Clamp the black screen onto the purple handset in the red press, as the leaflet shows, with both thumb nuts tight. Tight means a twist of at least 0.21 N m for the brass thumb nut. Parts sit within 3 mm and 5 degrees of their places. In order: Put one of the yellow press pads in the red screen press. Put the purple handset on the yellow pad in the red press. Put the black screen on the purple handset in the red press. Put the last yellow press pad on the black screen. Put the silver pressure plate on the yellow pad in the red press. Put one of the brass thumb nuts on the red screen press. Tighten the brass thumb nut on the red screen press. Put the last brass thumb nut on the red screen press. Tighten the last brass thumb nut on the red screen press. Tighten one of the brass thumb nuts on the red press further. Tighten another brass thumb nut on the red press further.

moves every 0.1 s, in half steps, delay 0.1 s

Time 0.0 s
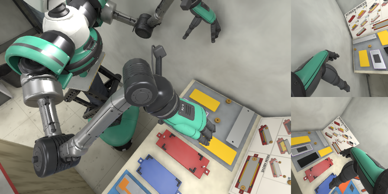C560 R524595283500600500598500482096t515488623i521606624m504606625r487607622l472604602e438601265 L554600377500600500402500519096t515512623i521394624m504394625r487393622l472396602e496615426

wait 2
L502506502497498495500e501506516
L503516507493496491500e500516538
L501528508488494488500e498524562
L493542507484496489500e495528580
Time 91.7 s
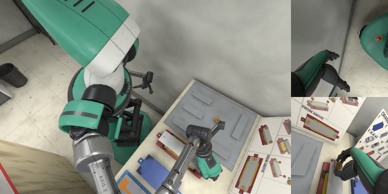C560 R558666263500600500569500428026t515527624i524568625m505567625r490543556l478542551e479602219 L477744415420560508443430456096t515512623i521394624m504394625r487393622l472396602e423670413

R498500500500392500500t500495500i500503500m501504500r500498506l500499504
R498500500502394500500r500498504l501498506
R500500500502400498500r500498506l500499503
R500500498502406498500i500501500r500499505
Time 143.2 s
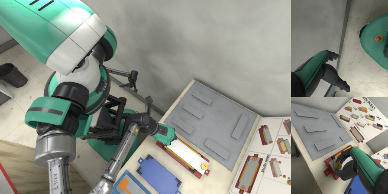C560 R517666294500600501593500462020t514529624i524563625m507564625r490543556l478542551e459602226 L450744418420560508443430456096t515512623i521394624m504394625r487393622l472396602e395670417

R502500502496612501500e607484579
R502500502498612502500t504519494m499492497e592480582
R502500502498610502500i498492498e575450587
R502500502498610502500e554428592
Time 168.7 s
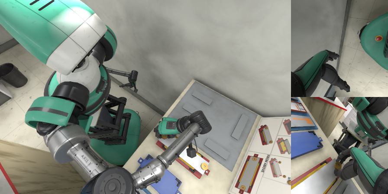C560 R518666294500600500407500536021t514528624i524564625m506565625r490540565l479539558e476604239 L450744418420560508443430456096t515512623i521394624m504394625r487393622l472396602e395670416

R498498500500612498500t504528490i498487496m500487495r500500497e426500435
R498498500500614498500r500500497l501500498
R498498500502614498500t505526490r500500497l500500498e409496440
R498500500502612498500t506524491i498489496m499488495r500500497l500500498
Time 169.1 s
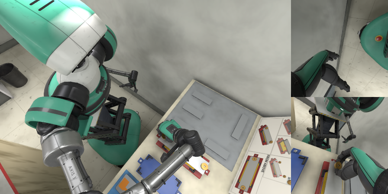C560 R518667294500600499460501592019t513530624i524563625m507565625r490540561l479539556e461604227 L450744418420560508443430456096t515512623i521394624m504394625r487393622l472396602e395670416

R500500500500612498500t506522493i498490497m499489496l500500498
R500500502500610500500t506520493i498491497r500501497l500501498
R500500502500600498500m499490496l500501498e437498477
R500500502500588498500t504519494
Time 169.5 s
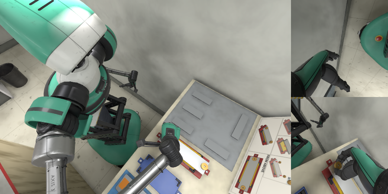C560 R518666294499600500536501593020t515529624i524564625m506564625r490540558l479540553e445605220 L450744418420560508443430456096t515512623i521394624m504394625r487393622l472396602e395670416

R498500502500584498500t503519494m500492497r500501499l500501499
R500500502500586500500l500501499e481516493 Le500502500
R500500500498588500500
R500500500498592500500t504520494m500491497r499501499
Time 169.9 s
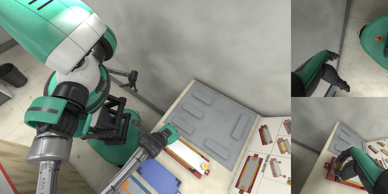C560 R517667294499600501583500556020t515529624i524564625m506564625r490541557l478541551e441606218 L450744418420560508443430456096t515512623i521394624m504394625r487393622l472396602e395670416

R502500500498594498500
R502500500498602498500
R502500500498608500500
R502500500498612500500
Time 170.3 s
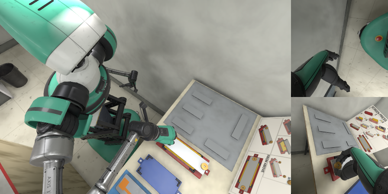C560 R517666294500600501600500491020t516529624i524564625m506564625r490542556l478541551e454603223 L450744418420560508443430456096t515512623i521394624m504394625r487393622l472396602e395670416

R502500500498614500500e612480569
R502500500496614501500
R502500500496612501500t502520494i499492498m500492497r500501499e592476582
R502500500498612502500e573448587
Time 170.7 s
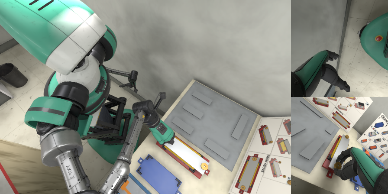C560 R517667294500600501563501422020t515529624i524564625m506563625r490542556l478541551e474600237 L450744418420560508443430456096t515512623i521394624m504394625r487393622l472396602e395670416

R500500500498612502500e554426590 Le500500500
R500498500498586502500t504519494e533440570
R502498500498544502500m499492497
Rt504518494i499493498
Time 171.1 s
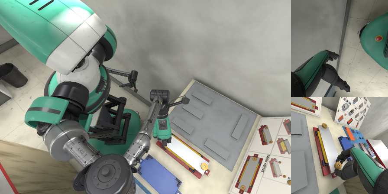C560 R518667294501600500501500400020t514529624i524564625m506564625r490543556l478541551e481589250 L450744419420560508443430456096t515512623i521394624m504394625r487393622l472396602e395671417

Rt504517495
Rt504516495m500493497
R500500500500490502500t502508498i499497499m500497499
R500500500500474502500t499500500i499500500m501500500
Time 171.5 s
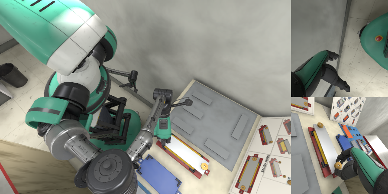C560 R518667294500600500500500400020t514529624i524564625m505564625r490543556l478541551e481589250 L450744418420560508443430456096t515512623i521394624m504394625r487393622l472396602e395671417

R500500498500448500500t500499500i500501500m500501500e481486483
R500500498500420500500t500499500i500501500m500502500
R500498500500402500500t500499500i500502500m500502500
R498500500500398500500t499498500i500504500m500503500e440498437
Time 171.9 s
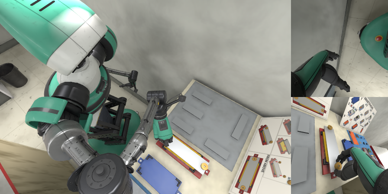C560 R518667294500600500541500409024t515526624i524565625m506566625r490543556l478541551e475587243 L450744419420560508443430456096t515512623i521394624m504394625r487393622l472396602e395671416

R498500500500396500500t500494500i500506500m500506500r500499502l501498502
R498500500500396500500r500498506l501498505
R498500500502396500500t501497500i500503500r500499505l500499504e403554415
R498500500502396498500m501501500r500499503l500499503e397574422
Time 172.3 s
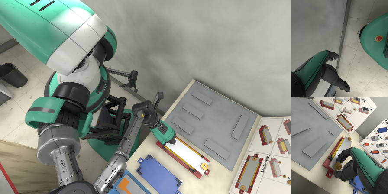C560 R518667294499600499592500460035t514521625i524571625m506572625r490541560l479540554e459592228 L450744418420560508443430456096t515512623i521394624m504394625r487393622l472396602e395671416

R498500498502396498500i500501500r500498503l500500502
R500500498500398498500r500498503
R502498498502404498500r500499503l501500502
R500498500502410500500
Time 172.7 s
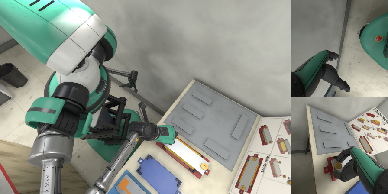C560 R517667294500600499595500531036t515521625i524572625m507572625r490539564l478539557e443602219 L450744418420560508443430456096t515512623i521394624m504394625r487393622l472396602e395671416

R500498498502414500500r500501502l500500502
R502502498502416500500l500500502e506520499 Le502500500
R502504498502414500500e522526504
R500502500504434501500
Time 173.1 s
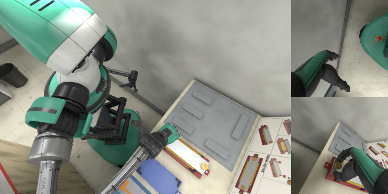C560 R518667294500600499560501580036t515521625i524572625m507572625r490540566l478539559e443606219 L450744418420560508443430456096t515512623i521394624m504394625r487393622l472396602e395670417

R500500502504468501500
hold
hold
R500502500500500500500
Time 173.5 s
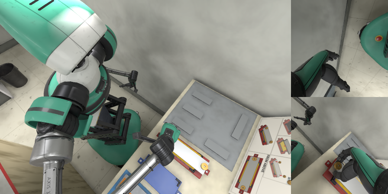C560 R518667294500600500541499591037t515521625i524572625m507572625r490540566l478539560e445607219 L450744418420560508443430456096t515512623i521394624m504394625r487393622l472396602e395670417

Rt500501500
Rt500504500i500498500m500497500
R498502500500504500500t500510500i500492500m500491500
R498502500500510500500t500505499i500499500m500499500
R500502500500520500500t501517496i499493499m499494498r500500498l500500498
R500502500500532500500t503528491i498488497m499488495r500500497l501500497
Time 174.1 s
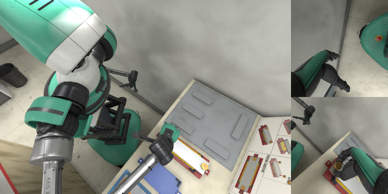C560 R517667294501600500545500589027t515526624i524568625m507568625r490540566l478539560e444607219 L450744418420560508443430456096t515512623i521394624m504394625r487393622l472396602e395670417

R500502500500554500500t504533486i498483495m499483493r500500497
R500502502500574500500m500486494r500500497l501501497
R502502502500586500500t505531486i498485495m500485494r500500497
R502502502500588500500t505531487l500500498e508508501
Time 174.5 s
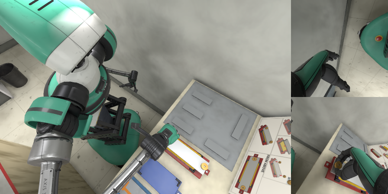C560 R517667294500600500577500564019t514531623i524565624m506565624r490540562l479540556e440607218 L450744418420560508443430456096t515512623i521394624m504394625r487393622l472396602e395670417

R502502502500594500500t505529488i497486496m499486495r500500497l500500498
R502502502500600500500t505528489i497487496m499487495l500500498
R504502501498604498500t504526490i498489497m499488496r500501497l500501498
R504502501498606498500t504524491m500489496l500501498e600480543
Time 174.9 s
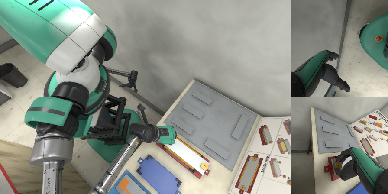C560 R517667294499600501600500502019t515531624i524565625m506564624r490540559l479540553e450607221 L450744418420560508443430456096t515512623i521394624m504394625r487393622l472396602e395670417

R504502501498606500500t504523492i498490497m500490496r500501498e610476559
R504502501498606502500t504522492i498491497m500491496r500501499l500501499e608474571
R504502499498606502500t504521493m499491497l500501499
R502502500498606500500i499492498r500501499e581472574
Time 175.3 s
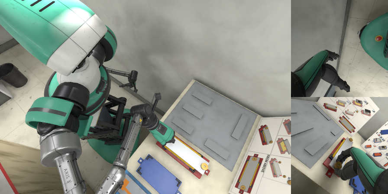C560 R517667295500600501576501434019t515530624i524564625m506564624r490541557l478541551e470603233 L450744419420560508443430456096t515512623i521394624m504394625r487393622l472396602e395670417

R502502498498578500500r499501499e553470558
R502502498498538500500t504523492r499501499
hold
hold
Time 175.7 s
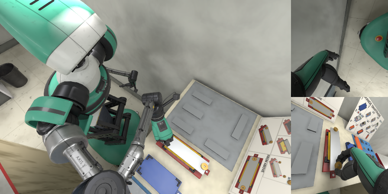C560 R517667295501600500540500408019t514530624i524564625m505564625r490542556l478542551e477599241 L450744419420560508443430456096t515512623i521394624m504394625r487393622l472396602e395670417

R502496498500496502500t504520494m500492497r500501500e498486502
R502492498500492502500t502509498i499496499m500496499e495478503
R502492498500480500500t499500500i500501500m500501500r500499500e487470494
R500494498500464498500t500499500r500499500e476480484
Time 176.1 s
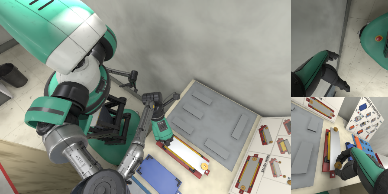C560 R518667295500600500544500410021t515529624i524565625m505564625r490543556l478542551e476596241 L450744418420560508443430456096t515512623i521394624m504394625r487393622l472396602e395671417

R500494498500438498500t500499500i500502500m500502500
R500500500500416500500t500499499i500503500m500502500
R500500500500402500500t499498499i500504500m500504500
R498500498500400500500t499495499i500505500m500505500r500500503l501498504
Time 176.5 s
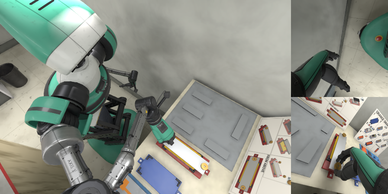C560 R518666295500600500580500440026t515526624i524567625m505567625r490542556l478542551e465596231 L450744418420560508443430456096t515512623i521394624m504394625r487393622l472396602e395670417

R498498498500400500500t500494500m501504500r500499503l500499503
R498498500500400500500t501497500m501503500r500499507l501498506
R498498500502400498500t501499501i500501500l500499503
R500500500502402498500l500500503e431522474 Le500500502
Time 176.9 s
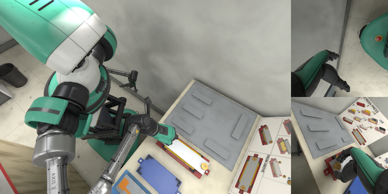C560 R517666294499600499600501507036t515521624i524571625m506572625r490541561l478540556e446603220 L450744418420560508443430456096t515512623i521394624m504394625r487393622l472396602e395670417

R500500498502406500500r500500502l500500502
R502498498502410500500r500500502
R500498500504412501500r500500502
R500502500504412501500l501500501
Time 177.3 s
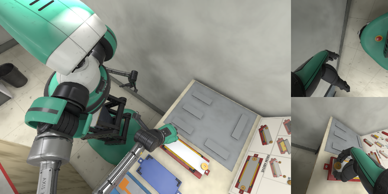C560 R517666294500600499575501566036t515521624i524572625m506572625r490541565l478539558e441605218 L450744418420560508443430456096t515512623i521394624m504394625r487393622l472396602e395670417

R502502500502426500500
R502500502502458500500
R500498502502486500500
hold
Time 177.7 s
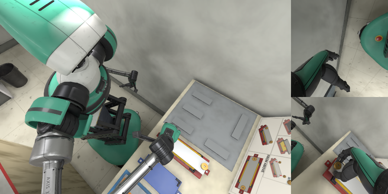C560 R518666294500600500541500591036t515521624i524572625m506572625r490541566l479539559e445605219 L450744418420560508443430456096t515512623i521394624m504394625r487393622l472396602e395670417

hold
hold
hold
R500502498
hold
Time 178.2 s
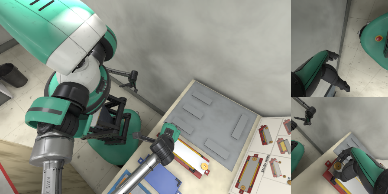C560 R518666294500600500541500591036t515521624i524572625m506572625r490541566l479539559e445606219 L450744418420560508443430456096t515512623i521394624m504394625r487393622l472396602e395670417

hold
hold
R500502500500502500500t500505500i500497500m500496500
R500506500500508500500t500510500i500491500m500491500
R500504500500518500500t500505499i500499500m500499500
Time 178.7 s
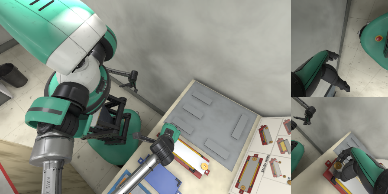C560 R518667294500600500544500590029t515524625i524568625m506568625r490541566l479539559e445606219 L450744418420560508443430456096t515512623i521394624m504394625r487393622l472396602e395670417

R498502500500530500500t501516496i499494499m500494498r500500498l500500499
R500504500500552500500t503527490i498488496m499488495r500500497l500500497
R500502502500572500500t504533487i498483495m499484494
R500502502500584500500t505531487r500500497l501500498e488510498
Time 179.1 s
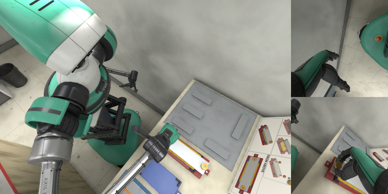C560 R517667294500600500571500570019t514531623i524565624m506565624r490541563l479540557e441606218 L450744418420560508443430456096t515512623i521394624m504394625r487393622l472396602e395670417

R502502500498588500500t505531487r500500497l501501498
R502502500498592500500t506530487l501501498
R504502501498596498500t506529488i497486496m500487495r500500497l500500498
R504502501500572498500t506527489i497487496m500488495l500500498
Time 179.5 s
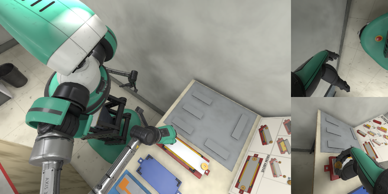C560 R517667294500600500599500514019t513531623i524564625m506564624r490541560l479540554e446606220 L450744418420560508443430456096t515512623i521394624m504394625r487393622l472396602e395671417

R504502499500536498500t506526490i498488496m500489496r500501497l500500498
Rt506524491i498489497m500490497l500501498
Rt505523492i498490497m500492497r500501498
Rt504521493i498491497m500493497
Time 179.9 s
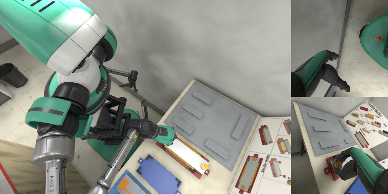C560 R517667294501600501600499499019t515530624i524565625m506564624r490541557l478541552e449605221 L450744418420560508443430456096t515512623i521394624m504394625r487393622l472396602e395671417

R504500499t501510498i499496499m500497499
R504496499t499500500i501500500m500501500r500500501l500499501
R502486498t500499500i501501500
R502476498i500502500m500502500
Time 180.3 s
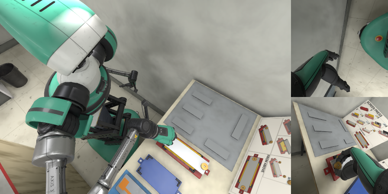C560 R518666294500600501600500499023t514527624i524565625m506565624r490541558l478540552e449605221 L450744418420560508443430456096t515512623i521394624m504394625r487393622l472396602e395671417

R512470492498492500500t500500499i500503500m500503500
R523472482498480502500t500498499i500504500m500504500
R533480473500468502500t500492500i500508500m500508500r500500502l501500502
R538492468502462500500t501492501i500506501m500506501l500500502
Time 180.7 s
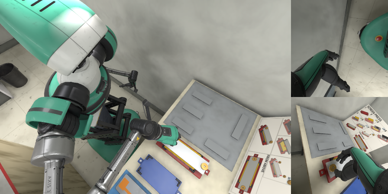C560 R522661291500600499599500511030t514525624i524570625m506570624r490541558l478540553e445605220 L450744418420560508443430456096t515512623i521394624m504394625r487393622l472396602e395671417

R540498466502462500500r500499506l501499505
R540500466500462500500l500499504
R540500468500460498500i499500500m500501500r500499505l501499504
R540502466500460498500l500500502
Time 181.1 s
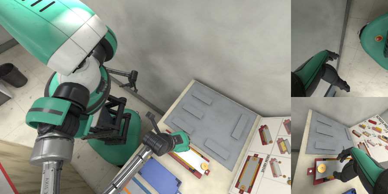C560 R530661284500600500592500538040t515519625i524574626m506574625r490540564l479539558e443606219 L450744418420560508443430456096t515512623i521394624m504394625r487393622l472396602e395671417

R540502466500460500500
R540500466500460500500
R540498466500460498500
R540500466500462498500
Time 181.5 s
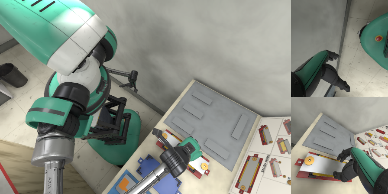C560 R538661277500600500578500562040t515519625i523574626m506574625r490540566l479539559e447607220 L450744418420560508443430456096t515512623i521394624m504394625r487393622l472396602e395671417

R540500468500462500500
R540500468500460500500
R540500466500460500500e549498522
R540500466500460500500
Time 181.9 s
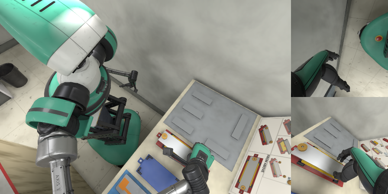C560 R547661271499600501558500581040t515519625i523574626m506574625r490540566l479539559e456608223 L450744418420560508443430456096t515512623i521394624m504394625r487393622l472396602e395671417

R540500466498460498500
R538504468498460498500
R535500471500466500500
R530500479500474500500
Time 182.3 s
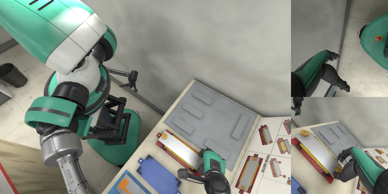C560 R555661264500600501534500594040t515519625i523574626m506574625r490540566l479539559e467609230 L450744418420560508443430456096t515512623i521394624m504394625r487393622l472396602e395670417

R519498485500458500500
R507498493498434500500
R502498500500440500500
R500500502500470500500
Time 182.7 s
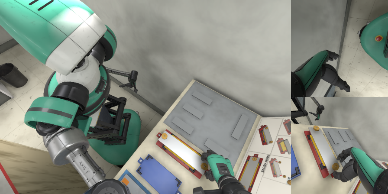C560 R557661262500600501499499600040t515519625i523574626m506574625r490540566l479539559e479611241 L450744418420560508443430456096t515512623i521394624m504394625r487393622l472396602e395670417

hold
hold
hold
hold
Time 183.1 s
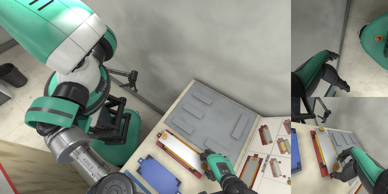C560 R557661262500600501496499600040t515519625i523574626m506574625r490540566l479539559e480611242 L450744418420560508443430456096t515512623i521394624m504394625r487393622l472396602e395670417

R502510502
R501518504
R501524504
R500524502
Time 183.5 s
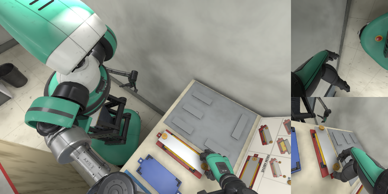C560 R557664263500600501496499600040t515519625i523574626m506574625r490540566l479539559e480613242 L450744418420560508443430456096t515512623i521394624m504394625r487393622l472396602e395670417

R500520500e502500500
R500514500
R500506500
hold
